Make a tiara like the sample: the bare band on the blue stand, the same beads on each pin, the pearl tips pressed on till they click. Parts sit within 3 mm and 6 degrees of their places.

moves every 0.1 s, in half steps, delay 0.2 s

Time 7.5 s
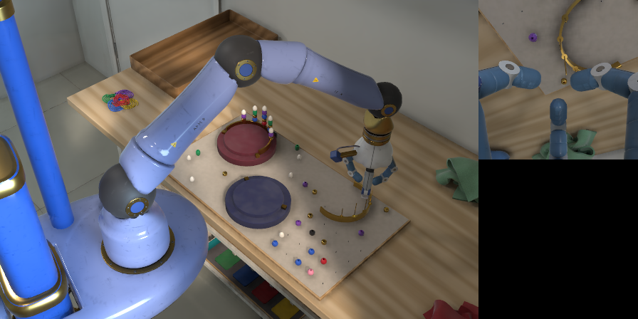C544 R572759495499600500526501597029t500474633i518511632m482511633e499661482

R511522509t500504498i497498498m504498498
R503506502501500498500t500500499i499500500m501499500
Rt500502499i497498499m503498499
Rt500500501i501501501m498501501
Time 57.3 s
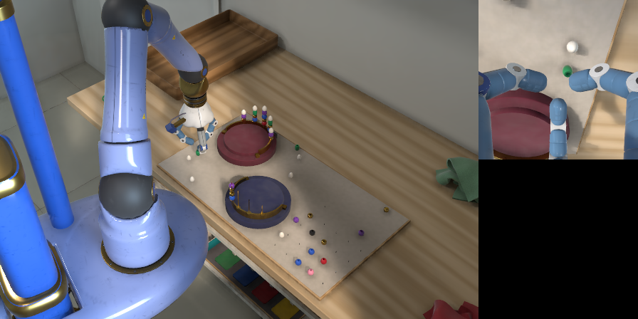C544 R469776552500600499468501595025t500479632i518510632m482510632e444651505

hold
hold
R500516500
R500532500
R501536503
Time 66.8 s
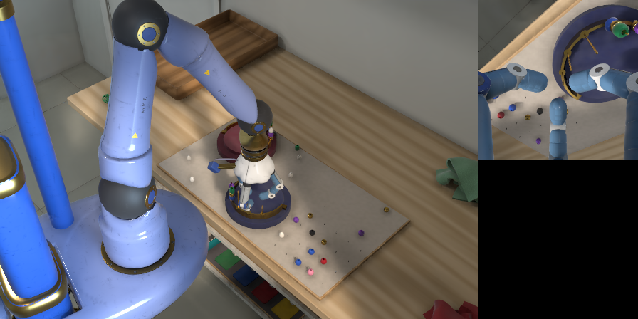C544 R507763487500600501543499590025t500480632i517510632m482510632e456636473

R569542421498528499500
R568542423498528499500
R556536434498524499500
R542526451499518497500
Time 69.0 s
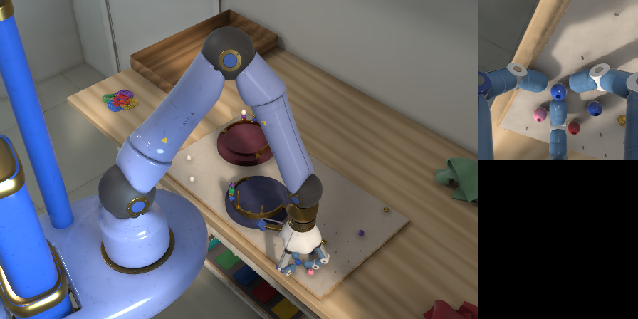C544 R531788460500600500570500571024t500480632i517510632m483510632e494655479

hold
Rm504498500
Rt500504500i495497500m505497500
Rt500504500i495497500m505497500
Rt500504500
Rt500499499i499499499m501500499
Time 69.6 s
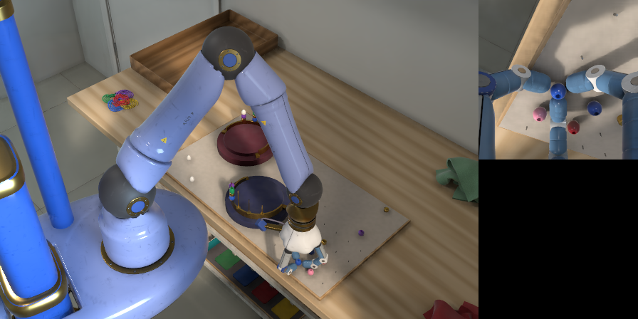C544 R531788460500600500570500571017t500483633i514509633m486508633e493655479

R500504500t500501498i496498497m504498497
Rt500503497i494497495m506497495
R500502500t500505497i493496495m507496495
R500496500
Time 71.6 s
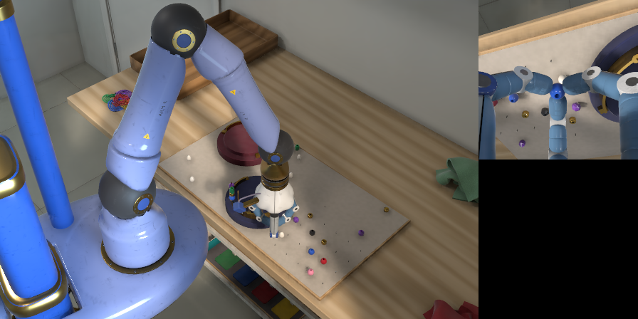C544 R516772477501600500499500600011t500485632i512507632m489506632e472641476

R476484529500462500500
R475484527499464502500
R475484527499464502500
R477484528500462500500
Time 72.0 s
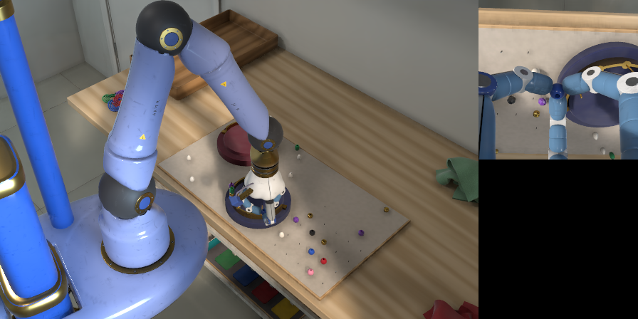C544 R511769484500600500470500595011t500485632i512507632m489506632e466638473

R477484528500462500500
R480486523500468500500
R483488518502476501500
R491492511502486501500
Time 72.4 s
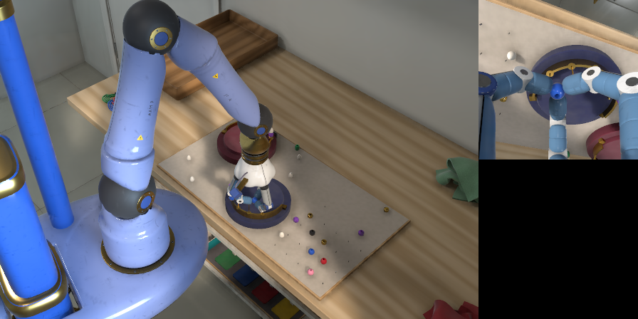C544 R506765490500600500444500583011t500485632i512507632m489506632e461637471

hold
R499500502
R500500500500500500500
R500500500
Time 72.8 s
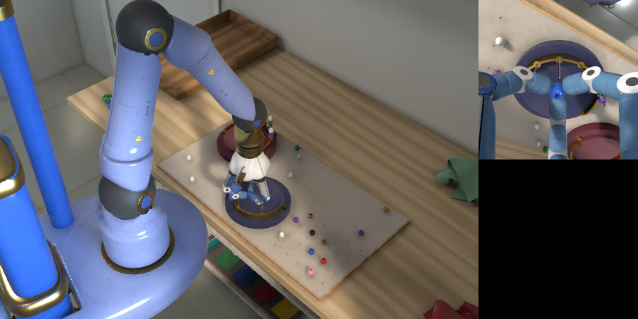C544 R503763492500600500434500575011t500485632i512507632m489506632e459636469

R499504502
R497514501t500504498i494495495
R497520501e507506522
R499518502
R500524500
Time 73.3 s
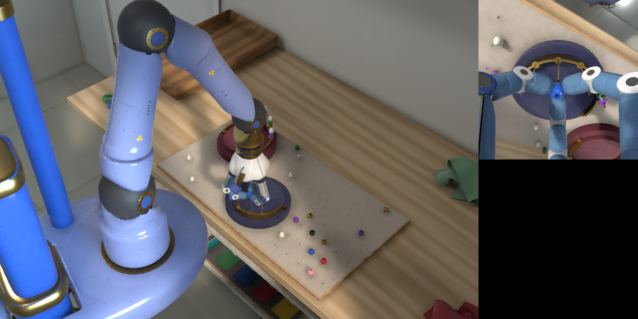C544 R503764492500600500434500575011t500485632i512507632m489506632e460636470

R501536498
R500544500
R500546500
R500534500
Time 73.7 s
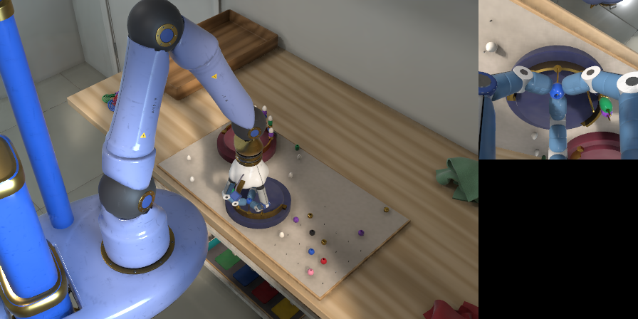C544 R503771492500600500434500575011t500485632i512506632m489506632e464639476

R500516500
hold
hold
hold
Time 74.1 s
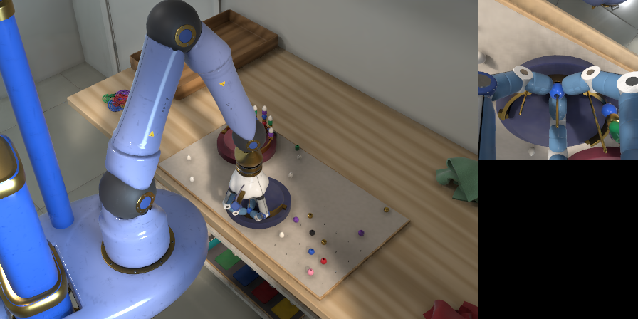C544 R503778492500600500434500575011t500485632i512506632m489506632e470642481

hold
hold
Rt500503498i496497497m504497497
Rt500501499i498499499m501499499
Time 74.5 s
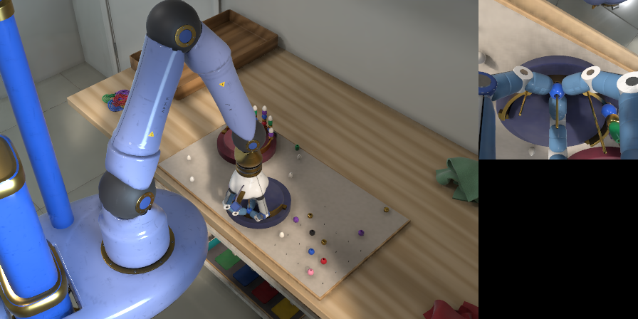C544 R503778492500600500434500575011t500485632i512506632m489506632e470642480

Rt500499500i501500500m500501500
Rt500499500i501501500m499501500
Rt500498500i502501500m499501500
Rt500497500i502501500m498501500
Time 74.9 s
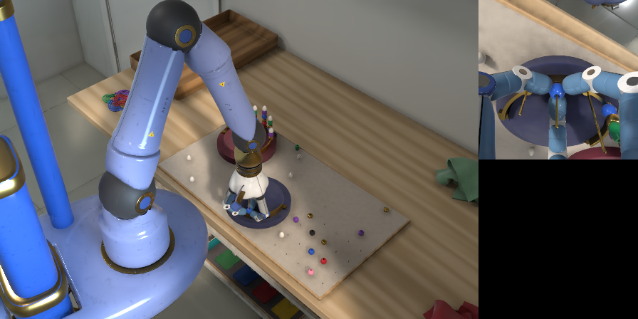C544 R503778492500600500434500575013t500484632i512507632m488506632e470642480

Rt500495500i504502500m496502500
Ri504502500m497502500
Ri502501500
Rt500501500i501501500m498502500
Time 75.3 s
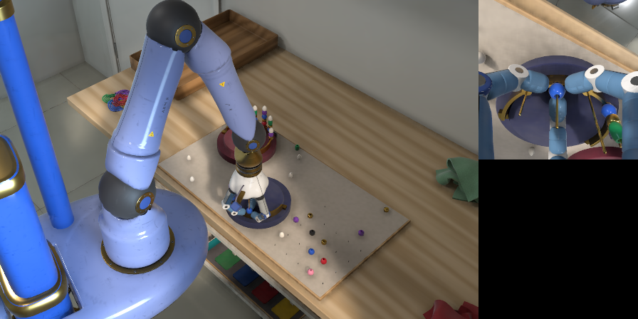C544 R503778492500600500434500575020t500480632i515508632m485508632e470642480

R500496500t500501500
R500484500t500501501i501501501
R502470501
R504448501500504500500
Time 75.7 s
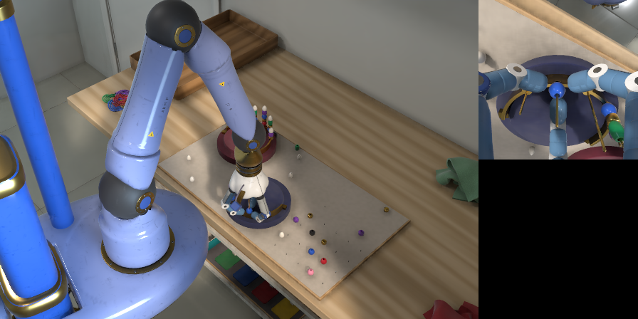C544 R503778492500600500434500575023t500480632i517509632m483510632e469642480

R510434499500508500500
R523446501500518500500
R538468504499530502500
R546490507499536502500
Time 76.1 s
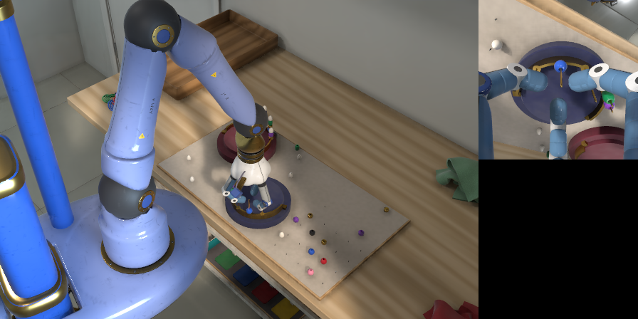C544 R504766493500600501438500578024t500480633i517510633m483510632e461637474

R544504505500538500500
R544512505500536500500
R544518505500536500500
R544522505500536500500
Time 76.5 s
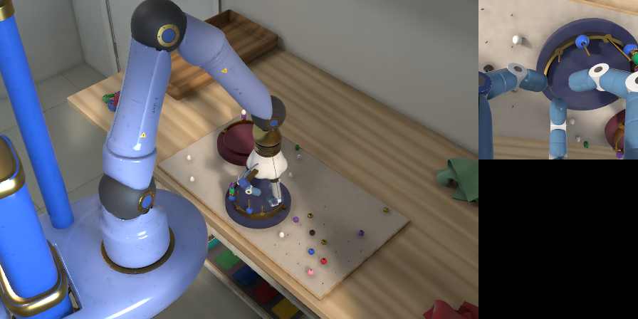C544 R514764494500600500462500592024t500480633i517510633m483510632e464639476

R543522504500536500500
R544522505501536498500e529526536
R544522505501536498500
R544520505500536500500
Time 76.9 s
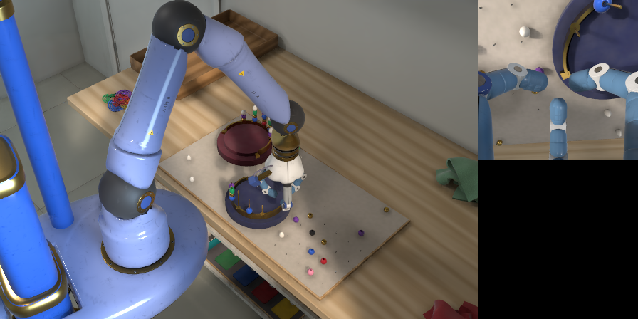C544 R524769495499600500489500599024t500480633i517510633m483510632e472644483

R543520504500536500500
R543522504501536498500
R543520504501534498500
R534516503501528498500
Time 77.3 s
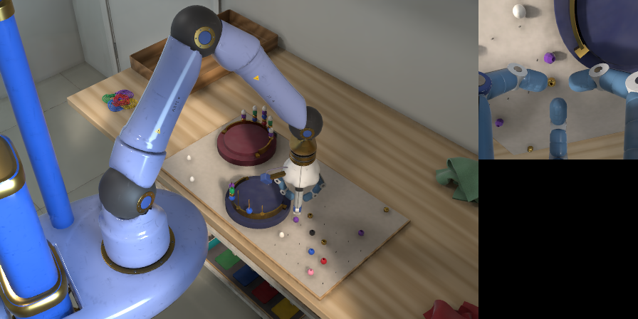C544 R534774496499600500517500599024t500480633i517510633m483510632e479650490

R522512503501518498500
R512506501500510500500
hold
hold
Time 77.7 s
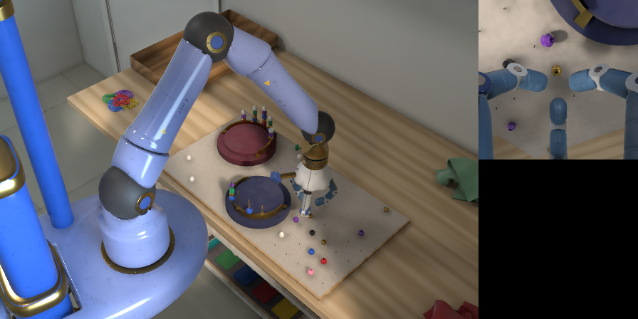C544 R540778497499600500535500594024t500480633i517510633m483510632e484656494

hold
R500514500
R501530498
R501534498
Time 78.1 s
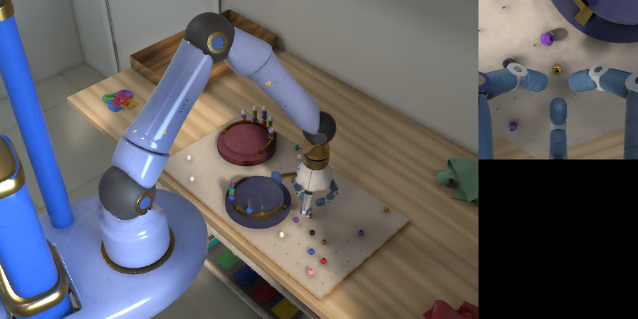C544 R541778497499600500536500593024t500480633i517510633m483510632e484656494

R500532500
R501530498
R500524500
R500514500
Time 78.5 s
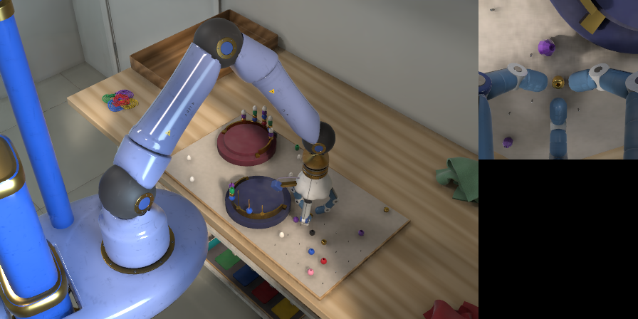C544 R541786497499600500536500593024t500480633i517510633m483510632e488660495

hold
hold
hold
Rt500499500
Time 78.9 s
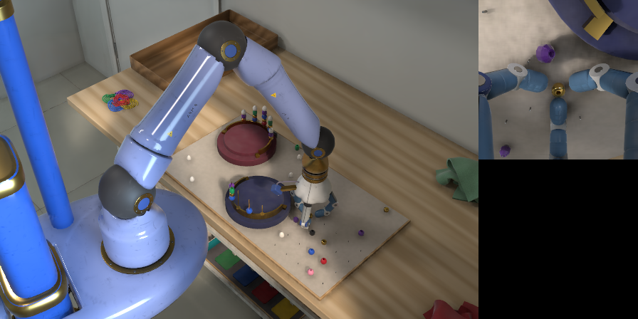C544 R541788497499600500535500593024t500480632i517510632m483510632e490661496

Rt500499501
hold
Rt500503501i498499501m502499501
R500500500t500504501i496498501m504498501
R502500501t500504500i496498500
Rt500505500i495497500m504497500
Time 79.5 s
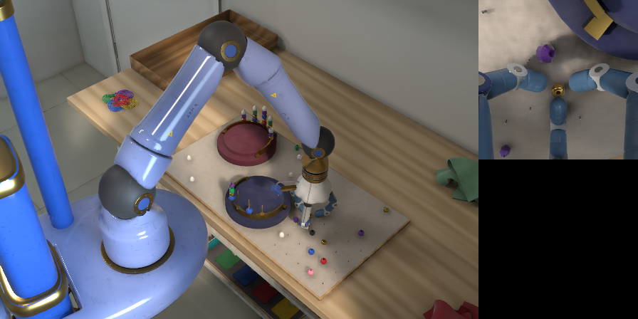C544 R541788497499600500536500593024t500480632i517510632m483510632e490661496

Rt500504500i495497500m505497500
Rt500504500
Rt500504500i495497500m505497500
Rt500500499i498499499m501499499
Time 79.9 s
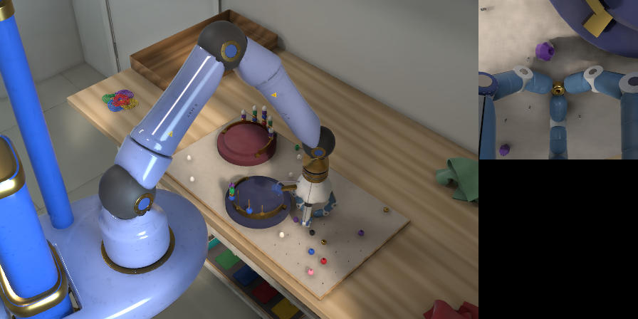C544 R541788497499600500536500593013t500486633i513507633m487507633e490661496

Rt500502498i496498497m504498497
Rt500504496i493496494m507497494
Rm507496495
hold
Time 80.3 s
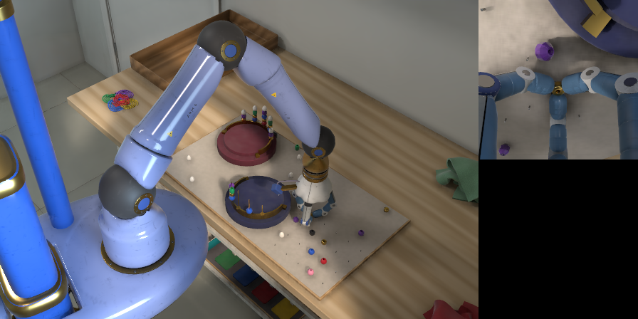C544 R541788497500600500535500593010t500487632i511506633m489506633e490661496

R498498499
R498490499
R496480499500498500500
R482468498500488500500
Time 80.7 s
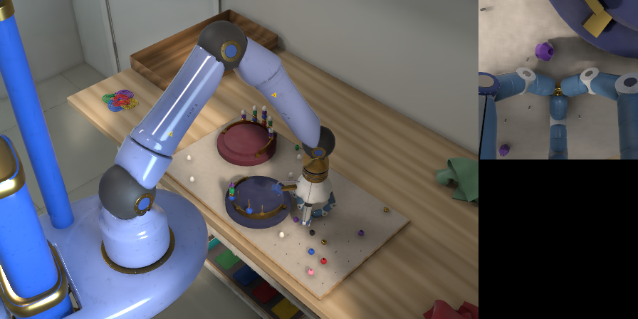C544 R541788497499600500535500594008t500488631i510506631m489506632e490661496

R472460496499478497500
R464464496498470499500e462466485
R460472495499466502500e467470485
R459474497500466500500
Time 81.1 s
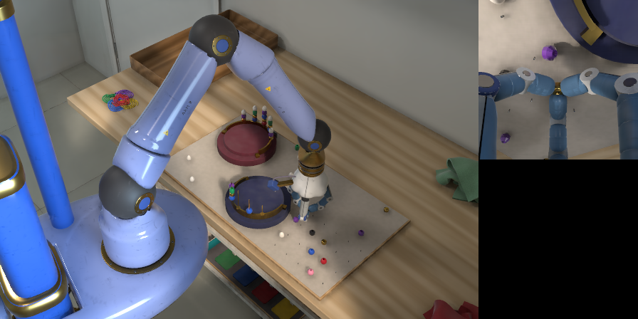C544 R538781497501600500527500596007t500487631i510506632m490505632e485656493

R457474496500466500500
R458476494499466502500
R458476494499466502500
R458474494500466500500
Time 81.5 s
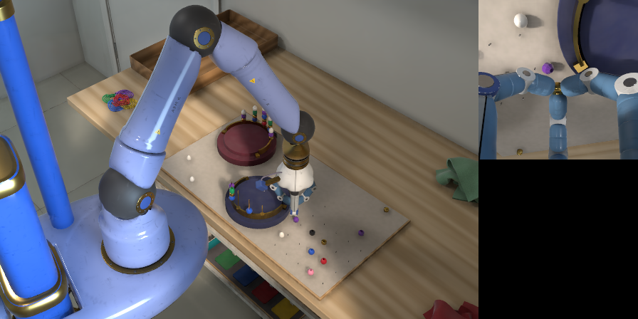C544 R528775495501600500501500600007t500487631i510506632m490505632e477649488

R457474496500466500500i495496497
R459476497499468502500
R460478495499466502500
R458480494499466502500
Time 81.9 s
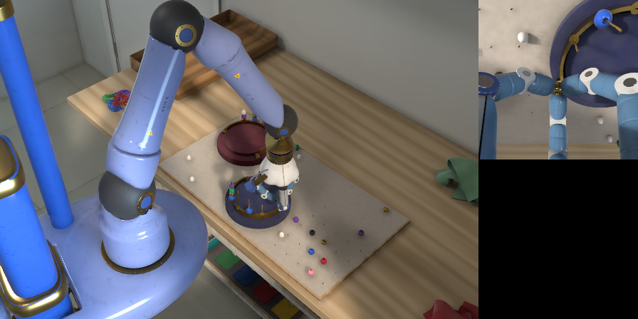C544 R519770494501600501475500597007t500487631i510506632m490505632e470642481

R458484494499466502500
R457486496500466500500
R460488495500470500500
R469490496499476502500
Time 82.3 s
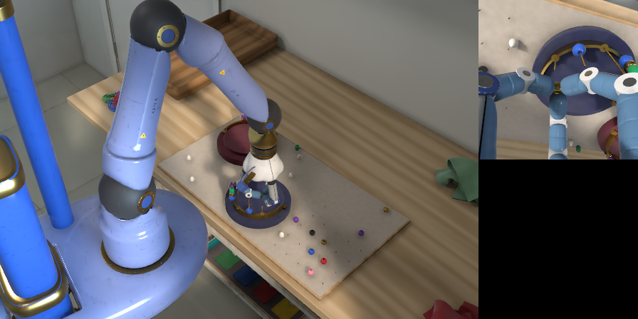C544 R510765493500600500450500587007t500487632i510506632m490505631e463638474

R481494499499484502500
R491498499500492500500
R498500499500498500500
hold
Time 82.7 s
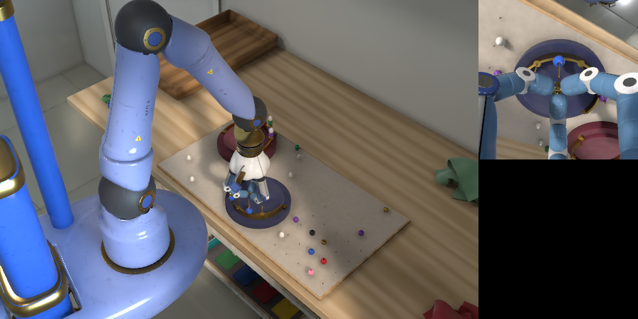C544 R503763492500600500435500576007t500487632i510506632m491505631e458636469

Ri495495496m504497497
R500498500503500499500
R500500500511500495500
R500502500518500491500
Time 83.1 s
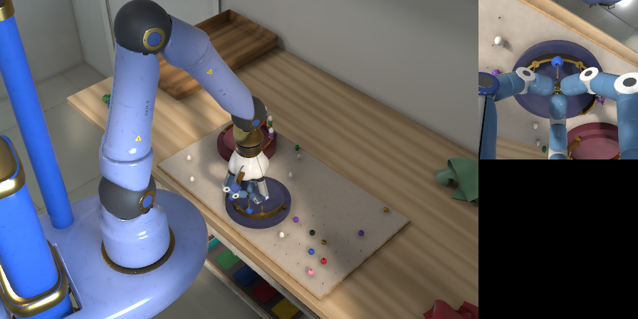C544 R503763492500600500434500575007t500487632i510506632m490505631e458636469

R500502500521500487500
R503500499516500491500
R503500499508500496500
R502500501504500498500
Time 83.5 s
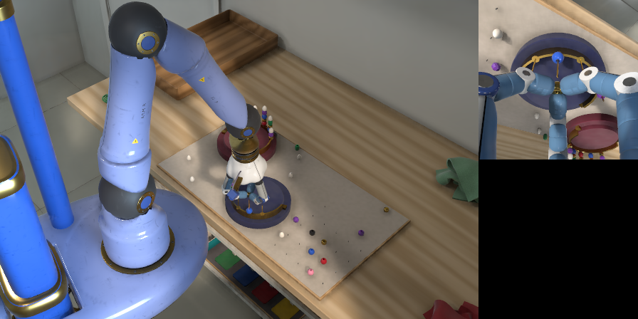C544 R503763493506599512434495575007t500487632i510505632m490505631e456635465

hold
hold
R500500500500498500500
R501502498503484502500
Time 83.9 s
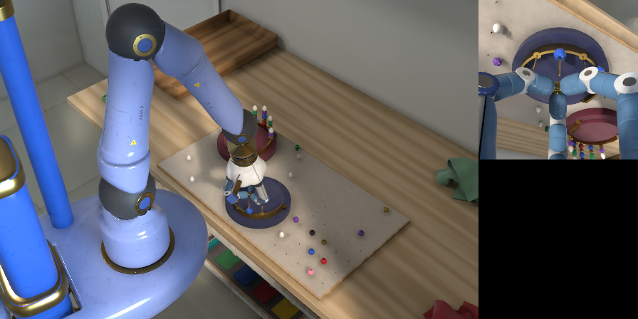C544 R503763493508598516434494575007t500487632i510505632m490505631e456635463

R501504498508470503500
R501504498511466502500
R498504499512466501500
R498502499507478500500
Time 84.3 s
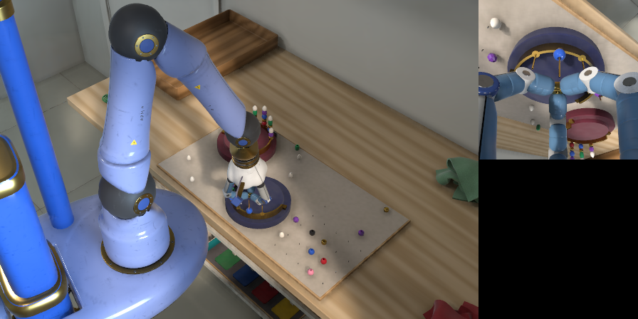C544 R503764493505598519426491566007t500487632i510505632m490505631e458635464

hold
hold
R500504500
R500510500
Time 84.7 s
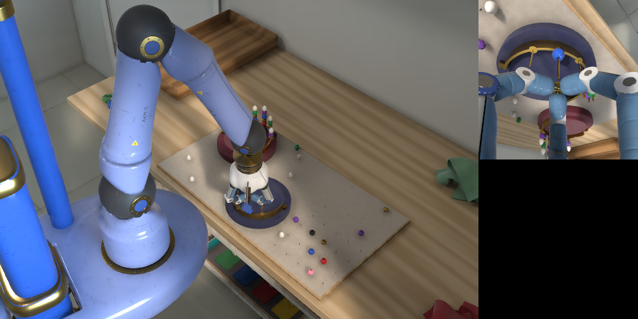C544 R503764493501597525416487553007t500487632i510505632m490505631e460635463

R500512500
R500510500m503496497
R500510500
R500510500
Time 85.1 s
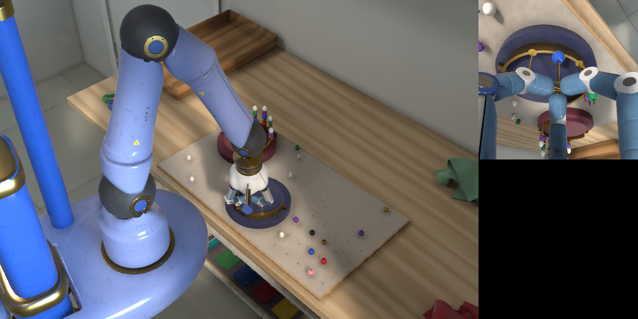C544 R503766493501597525416487553007t500487632i510505632m490505631e462636465

R500510500
R500508500
R500506500
R500502500
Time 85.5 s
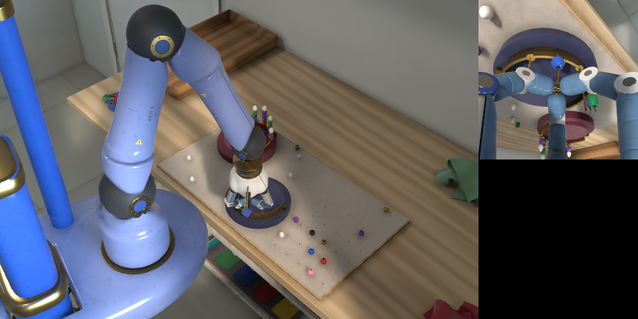C544 R503768493501597525416487553007t500487632i510505632m490504631e464637466

hold
hold
hold
R503520499
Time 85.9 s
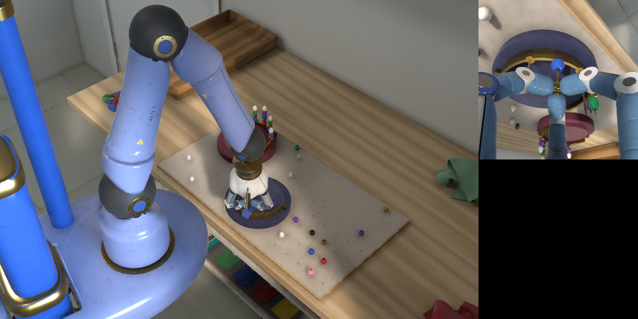C544 R503769493501597525416487553007t500487632i510505632m490504631e465637466

R503536499t500505497m503498498e549514494
R502524501e537510484
hold
hold
